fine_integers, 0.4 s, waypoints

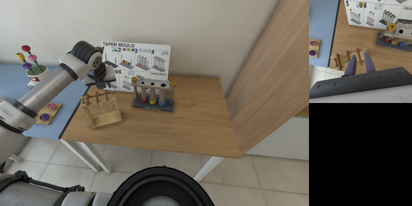R 686 271 1030, 40 14 -91, 36 -93 1, 24. Base. Head 6 50. Camera 247 8 1464, 64 7 -77, 10 -99 0
68622,27050,102962,-29524,-5508,-6532,2410,0,0,0,1016,8721

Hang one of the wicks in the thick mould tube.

68168,28183,102978,-29265,-6067,-6577,2410,0,-2,0,1014,8720
